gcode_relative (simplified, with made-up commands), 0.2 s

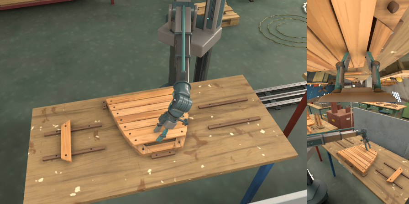R 801 346 60, 36 -31 -88, 65 76 0, 45. Base. Camera 1467 807 1156, -55 -41 -73, -59 81 0

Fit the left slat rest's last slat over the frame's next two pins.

G91 G1 X0.1 Y-0.2 Z-0.7 A0.0 B0.0 C0.0 S60.2
